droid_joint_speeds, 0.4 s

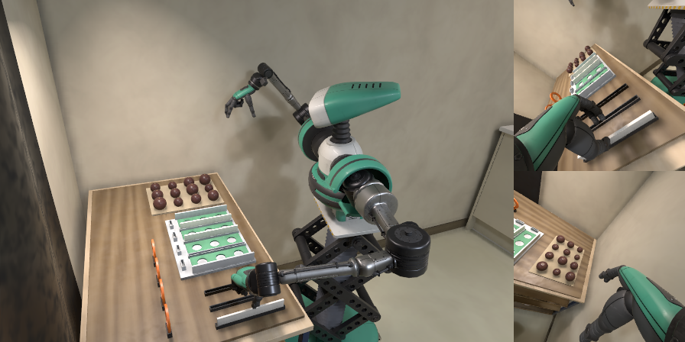R joints -43 83 96 117 94 -98 20, 365 -417 1192, 0 0 -100, 100 0 0, 96, tips 15 -12 123, 23 106 124, 6 106 125, -10 40 67, -21 39 60. L joints 66 94 -67 96 134 -72 -83, 400 408 933, 3 -9 -100, -25 96 -9, 31, tips 15 -24 124, 24 -69 126, 6 -69 125, -10 -40 66, -21 -39 59. Torso joints 243. Base. Camera 501 1096 1681, -13 -88 -45, -99 12 4

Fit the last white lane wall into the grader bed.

[0.00, 0.00, 0.00, 0.00, 0.00, 0.00, 0.00, 0.00, 0.000, 0.000, 0.000, 0.000, 0.000, 0.000, 0.000, 0.000, 0.000, 0.000, 0.000, 0.000, 0.000, 0.000, 0.000, 0.00, 0.00, 0.00, -0.01, 0.01, -0.01, -0.01, 0.68, 0.000, 0.000, 0.000, 0.000, 0.000, 0.000, 0.000, 0.000, 0.000, 0.000, 0.000, 0.000, 0.000, 0.000, 0.000, 0.000, 0.000, 0.000, 0.000]
